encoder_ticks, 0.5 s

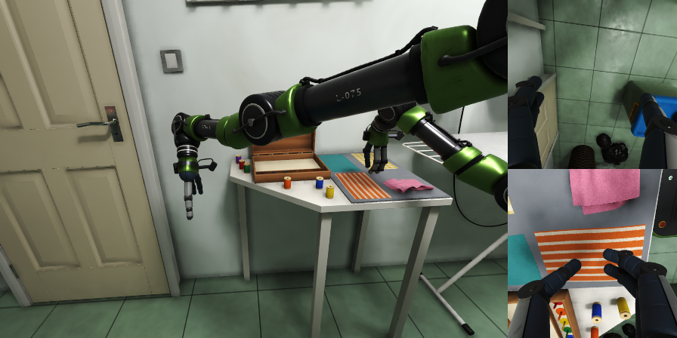R joints -32 31 91 -22 -85 -152, 618 61 861, 4 0 -100, -100 3 -4, 29, tips 0 -24 145, 12 23 147, -12 23 147. L joints 42 64 21 -28 -115 -47, 529 683 818, 0 0 -100, -100 0 0, 126, tips 0 75 145, 12 -74 147, -12 -74 147. Torso joints 494. Base. Camera -145 524 1200, 92 -5 -39, -7 -100 -4
1685,2399,3085,1797,1083,320,29,0,-24,145,12,23,147,-12,23,147,2522,2780,2292,1729,740,1514,126,0,75,145,12,-74,147,-12,-74,147,494,0,0,2048

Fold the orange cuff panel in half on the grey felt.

1674,2426,2942,1796,1160,380,30,0,-24,145,12,22,146,-12,22,146,2522,2779,2294,1728,738,1513,126,0,75,145,12,-74,147,-12,-74,147,494,0,0,2048
